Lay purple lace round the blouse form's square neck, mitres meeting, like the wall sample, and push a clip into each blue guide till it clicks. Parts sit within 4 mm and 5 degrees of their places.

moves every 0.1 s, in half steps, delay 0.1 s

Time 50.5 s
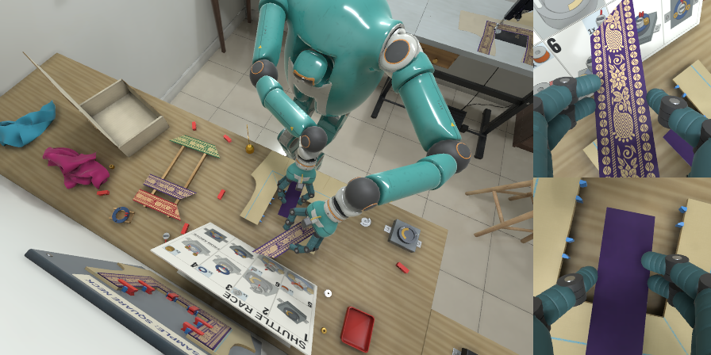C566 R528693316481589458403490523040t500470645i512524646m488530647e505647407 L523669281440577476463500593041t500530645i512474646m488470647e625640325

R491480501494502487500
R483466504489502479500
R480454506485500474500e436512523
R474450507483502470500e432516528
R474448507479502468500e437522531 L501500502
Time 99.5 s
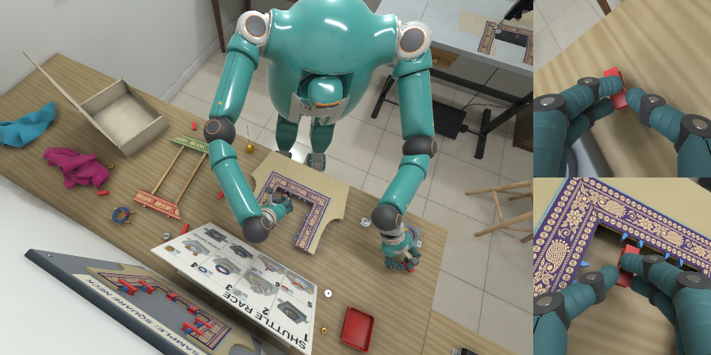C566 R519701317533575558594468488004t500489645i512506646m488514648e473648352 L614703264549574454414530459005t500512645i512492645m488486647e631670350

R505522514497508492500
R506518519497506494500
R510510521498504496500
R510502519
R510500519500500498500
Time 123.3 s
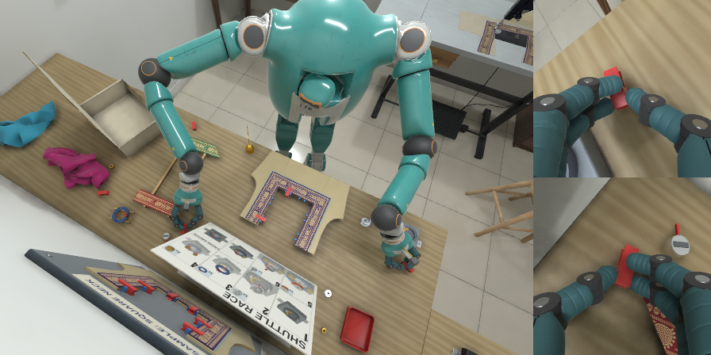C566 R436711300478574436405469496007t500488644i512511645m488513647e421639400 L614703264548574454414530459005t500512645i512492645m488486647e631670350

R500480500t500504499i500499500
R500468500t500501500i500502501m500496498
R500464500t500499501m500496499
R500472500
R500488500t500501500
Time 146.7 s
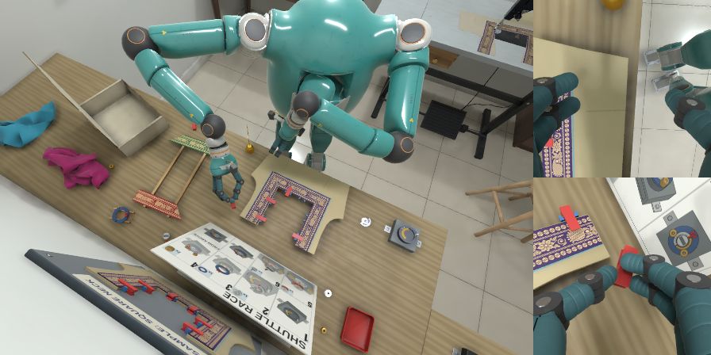C566 R480689317519573434424469443005t500487645i512507646m488513647e419618405 L519684367476596511548502588075t500547646i512455647m488455647e601653341

R589512487500464500500
R589514487500462500500
R587518489502462499500 L500502500
R586518487500462500500
R586524487500462500500
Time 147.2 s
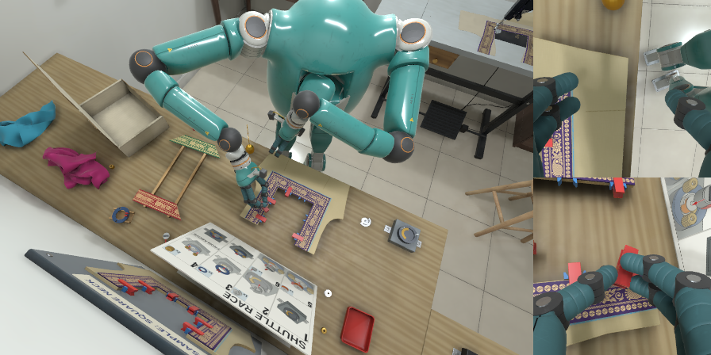C566 R505693314541573445448469420005t500487645i512507646m488513647e425623389 L519684367476596511548502588075t500547646i512455647m488455647e601653341

R586526487500462500500e544510433
R584528488500464500500e548504433
R577528488500466500500e552504438
R559524491500474500500e543504453
R539514493498484501500e530502470
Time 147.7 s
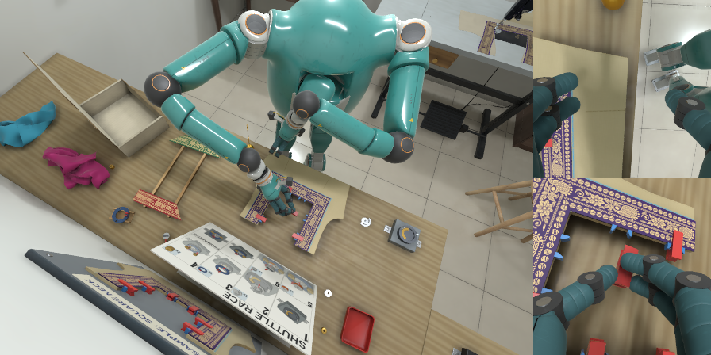C566 R528700311557573462478469407005t500487645i512507646m488513647e437626372 L519684367476596511548502588075t500547646i512455647m488455647e601653341

R519508499500492500500
hold
hold
R500500500
R500504500
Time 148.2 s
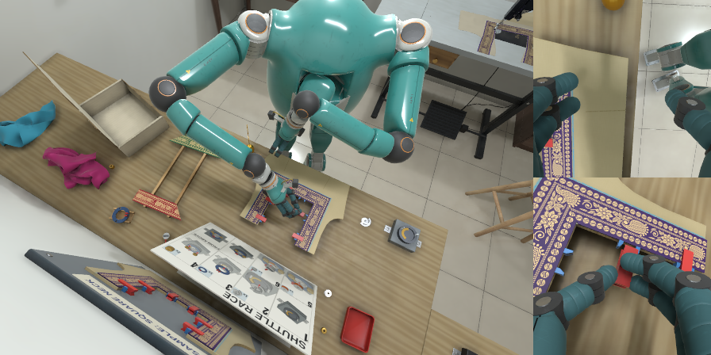C566 R531702310559573465483469406005t500487645i512507646m488513647e441626368 L519684367476596511548502588075t500547646i512455647m488455647e601653341

R500512500498500501500
R502518499497500502500
R507516495
R512510492498502501500
R518504490
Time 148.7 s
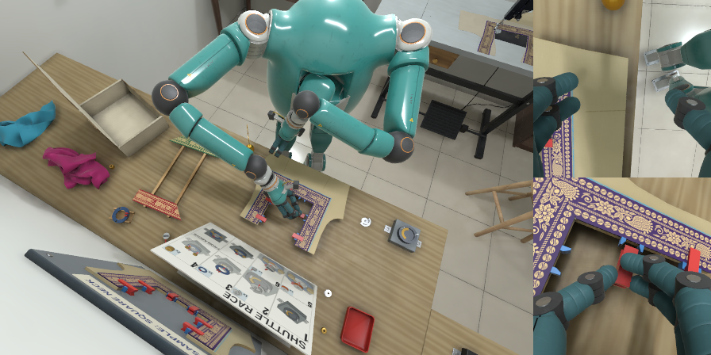C566 R532705310558573464483468407005t500487645i512507646m488513647e441629367 L519685367476596511548502588075t500547646i512455647m488455647e601653341

R518502490
R516500491
R514500493
R512500492
R510502493m500496499
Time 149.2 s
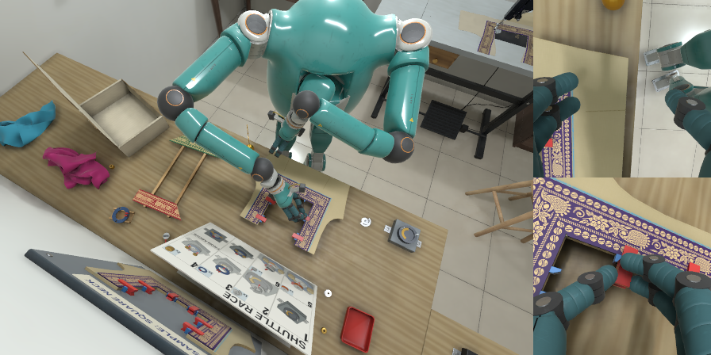C566 R537705307557573463482467407005t500487645i512507646m488513647e445631364 L519684367476596511548502588075t500547646i512455647m488455647e601653341

Rt500501500m500499500
R503500501t500499500i500501500m500501500
Rt500498500i500503500m500503500
Rt500497500i500504500m500504500
Rt500496499i500505500m500506500
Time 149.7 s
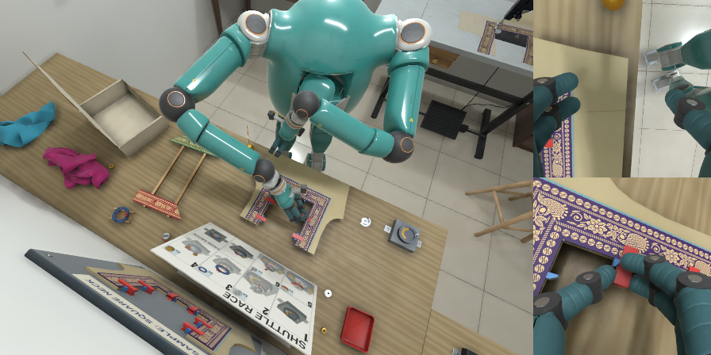C566 R538706307557573463482467407008t500486646i512508646m488513647e446632363 L519684367476596511548502588075t500547646i512455647m488455647e601653341

Rt500492500i500510501m500510501
Rt500495500i500510501m500511501
Rm500511501
Rm500511501
R497502499m500501500
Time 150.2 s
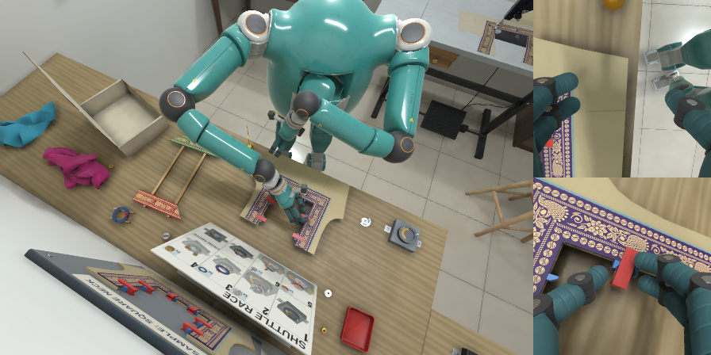C566 R538705307557573463482467407024t500479646i512519647m488523647e446632363 L519684367476596511548502588075t500547646i512455647m488455647e601653341

R486500507m500497500
R475500513m500495500
R476500511502502503500
R485502506507508507500
R493502500514514513500
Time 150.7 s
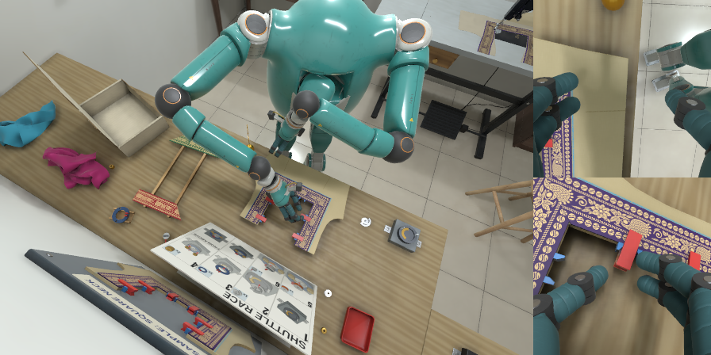C566 R533706309556575463482468407024t500479646i512520647m488521647e443631366 L519684367476596511548502588075t500547646i512455647m488455647e601653341

R495502496519518516500e524478479
R494500492522520518500
R494502492524522517500
R497504492526522516500
R497504492527522515500t500504500i500496500m500496500
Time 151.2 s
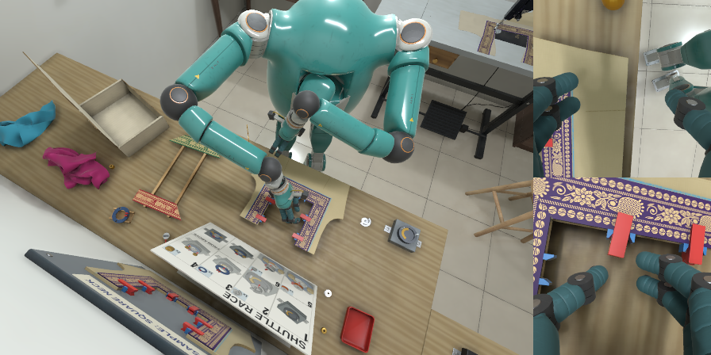C566 R531707308537588471468482407024t500479646i512520647m488520647e449626361 L519684367476596511548502588075t500547646i512455647m488455647e601653341

R496504491527522515500t500503499i500497499m500498499
R496504491526522513500t500503500i500496500m500497500
R497502492518516509500t500503499i500498499
R497502495512510506500t500505498i500496499m500496499
R499500498507506503500t500501500i500499500m500499500
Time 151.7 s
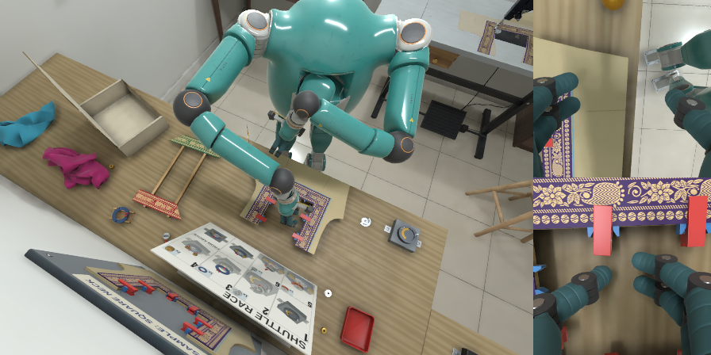C566 R530708306523596486453498412016t500483645i512516646m488517647e459625354 L519684367476596511548502588075t500547646i512455647m488455647e601653341

hold
Ri500501501
Rt500499501
hold
R505500494
R512498492500498500500
R514498493
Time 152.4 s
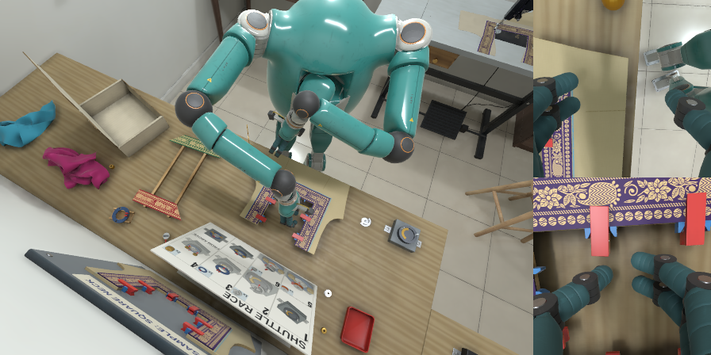C566 R530708305522597487451499413015t500483646i512516647m488516646e461625354 L519684367476596511548502588075t500547646i512455647m488455647e601653341

R513498494
R512498492
R511498495
R514496495
R516496491
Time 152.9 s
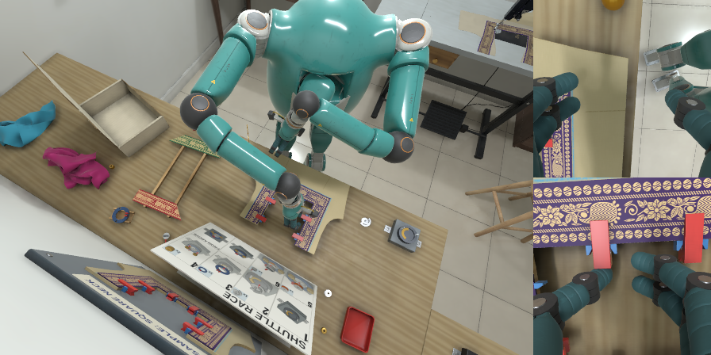C566 R533707304522597488452500412016t500483646i512516647m488516646e463625352 L519684367476596511548502588075t500547646i512455647m488455647e601653341

hold
R514496493
hold
hold
R503498498 L513498486501494502500
R495498503 L527496469502486503500
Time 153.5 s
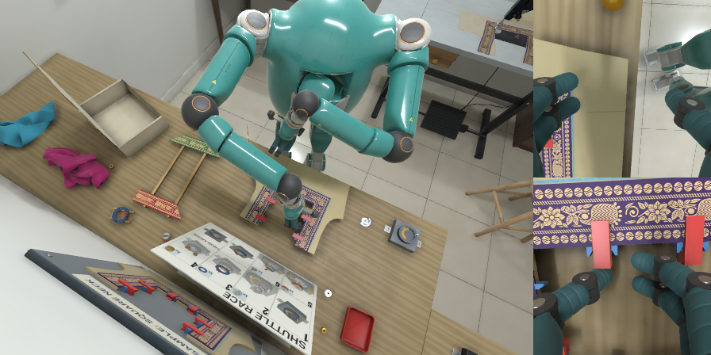C566 R533707304521597488453500412016t500483646i512516647m488516646e464625352 L519684367476596511548502588075t500547646i512455647m488455647e601653341

R492488506e487484506 L545492449503476505500
R491474504t500500499 L558490433503468508500
R487452502 L566490423504464509500
R480440502500498500500t500496500i500504500m500504500 L568490419504462509500
R460434501494494499500t500495500i500505499m500505500 L568488419501462509500
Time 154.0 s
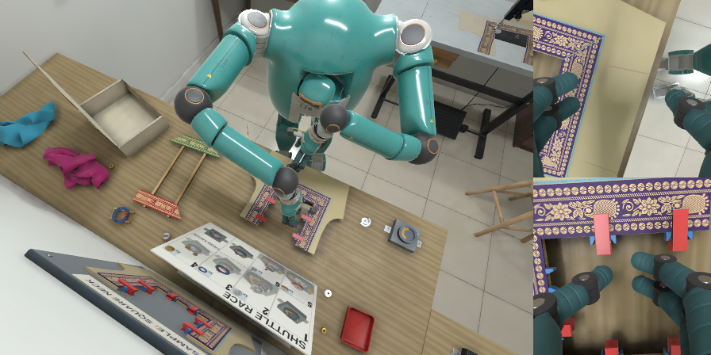C566 R531700304522597487453499412016t500483645i512516647m488516646e461621354 L533682350467594507522501598075t500547646i512455647m488455647e619655341

R435438501492492498500i500505499 L568488419500462510500
R416446502491492497500i500503500 L569488421500462510500
R405458503491490497500e429478559 L569488421500462510500
R399474502491488497500e431484562 L566490420500462510500
R396482501489490495500e437492563 L568488419498462511500
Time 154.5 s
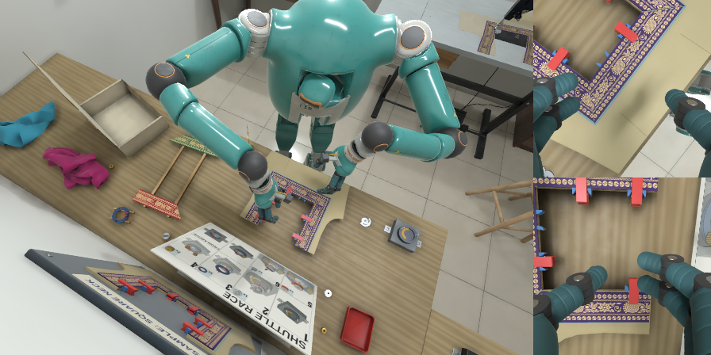C566 R510685305525595481460493409025t500478645i512521647m488521646e445613365 L552678328458590493486501599075t500547646i512455647m488455647e642655346

R393492501491490494500 L568490419497462509500
R393490501489490495500 L566486420495462511500
R392498502491490497500 L568490422495460511500
R393502501491490497500 L569488421494460509500
R393504501489490495500 L568488419493462507500
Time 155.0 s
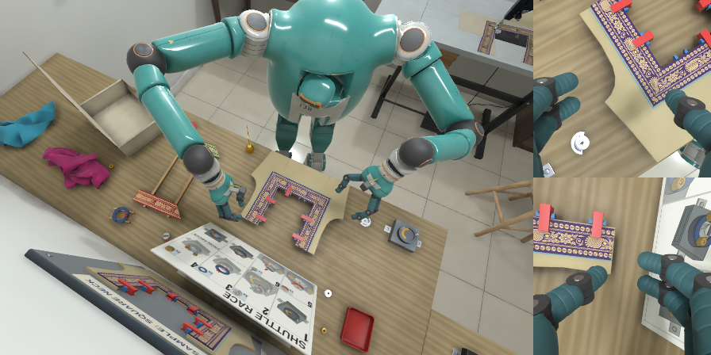C566 R481683305532591475468486406025t500478645i512521647m488521646e429613383 L570675306454585474451500587075t500547646i512455647m488455647e656655353

R393506501489490495500e476504546 L566490420493462507500e526488513
R393510501491488497500e482506537 L565488421493462507500
R393514501492488496500e487512526 L566488420493462507500
R397520503491490494500 L566490423493462507500
R408524500491490494500 L559492430492466506500
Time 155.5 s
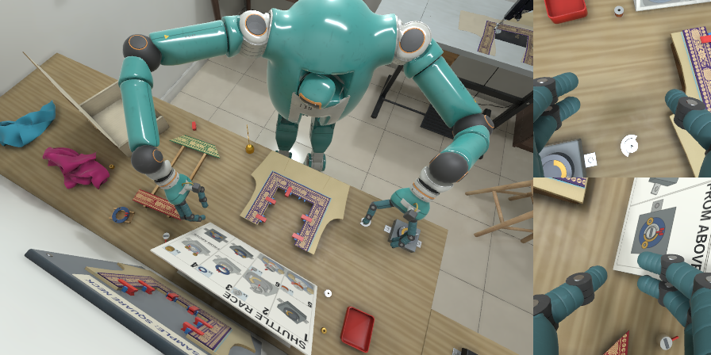C566 R452685305539587471476479405025t500478645i512521647m488521646e423616394 L589672283461580454424500565075t500547646i512455647m488455647e663653357

R430518500493492497500 L545490445492474503500
R456514499494496499500 L528494463495482503500
R478508500497498499500 L515498483497490502500
hold
L500500500
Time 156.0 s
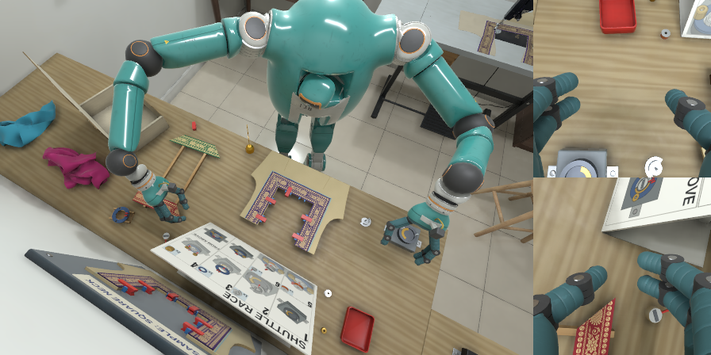C566 R439689305543584469480475405025t500478645i512521647m488521646e422621395 L598670272468577444413499549075t500547646i512455647m488455647e663652357

hold
hold
B500502495
B500507485
B499512473
B499516463
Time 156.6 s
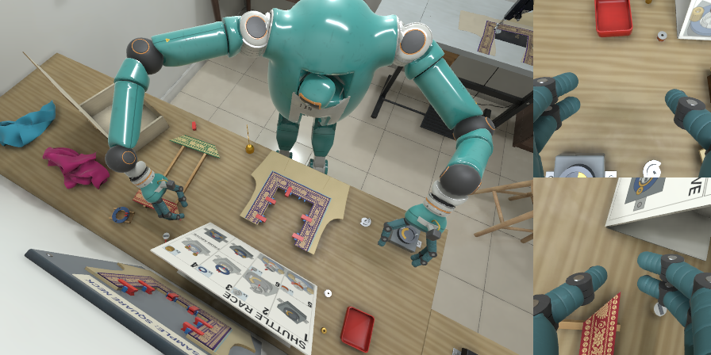C566 R437689309542585468478475406025t500478645i512521647m488521646e422621398 L595670271466577445415500552075t500547646i512455647m488455647e663652355

B500520454
B500524445
B500527437
B500530431
B500532427
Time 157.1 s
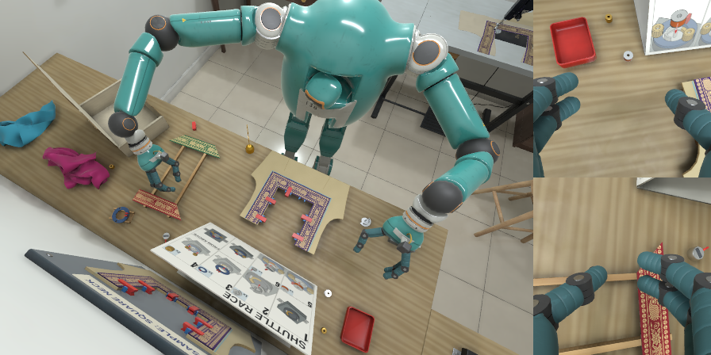C566 R427689334535585460459475412025t500478645i512521647m488521646e430621422 L574670265456577453427500568075t500547646i512455647m488455647e658652335

B500533424
B500534422
B500534421
B500534423
B500532426
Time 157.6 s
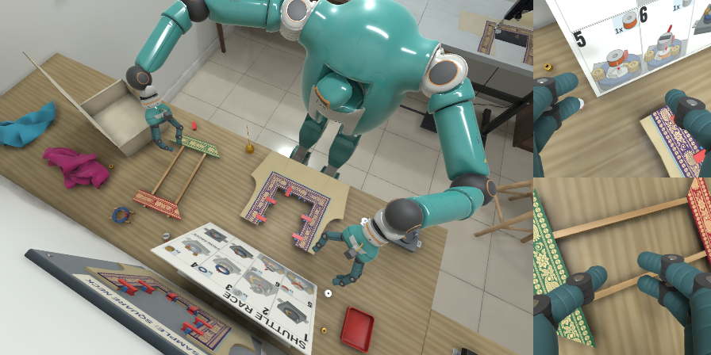C566 R423689373522585451435475428025t500478645i512521647m488521646e451621456 L543670264444577468450500587075t500547646i512455647m488455647e644652307

B500530430
B500528436
B500525443
B500521451
B500517460
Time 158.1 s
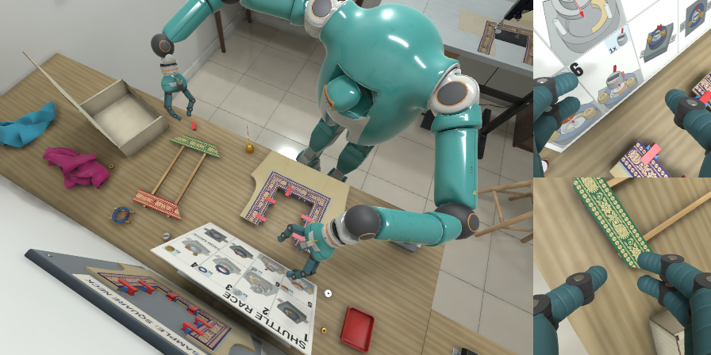C566 R428689405509585447420475446025t500478645i512521647m488521646e476621480 L518670270438577483472500596075t500547646i512455647m488455647e625652286

B499513471
B499508482
B500503492
hold
hold
